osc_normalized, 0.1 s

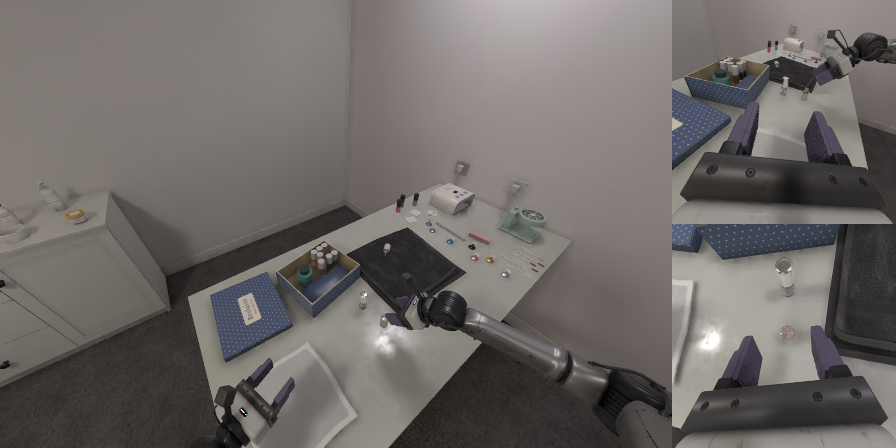R 453 -444 113, 68 20 -71, 28 -96 0, 60. L 471 -66 186, 34 -94 -4, -94 -34 -4, 56. Base. Camera 230 -51 768, 64 -46 -61, -58 -81 0

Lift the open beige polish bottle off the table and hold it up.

[0.000, 0.000, 0.000, 0.000, 0.000, 0.000, -0.28, 0.002, -0.006, -0.009, -0.025, 0.007, 0.013, -0.19, 0.000, 0.000, 0.000]
